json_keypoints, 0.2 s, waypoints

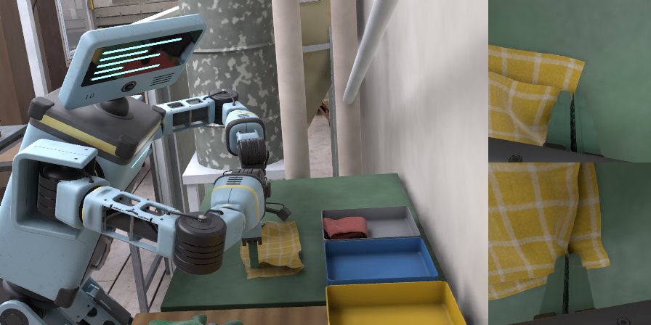R 436 -65 25, -1 3 -100, 9 -100 -3, 2. L 426 178 26, -1 -5 -100, 6 100 -6, 2. Base. Camera 599 -1442 720, -11 95 -30, 99 9 -9
{"right": {"points": [437.8, -69.0, 145.2, 435.1, -54.1, 25.6, 437.0, -75.8, 24.9]}, "left": {"points": [427.4, 184.6, 145.7, 426.6, 189.0, 25.3, 425.2, 167.2, 26.5]}, "base": [0.0, 0.0, 0.000]}

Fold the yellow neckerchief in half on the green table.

{"right": {"points": [441.2, -70.1, 160.2, 438.5, -56.2, 40.6, 440.4, -76.0, 39.9]}, "left": {"points": [428.2, 181.6, 162.8, 426.9, 186.0, 42.4, 425.9, 166.1, 43.4]}}
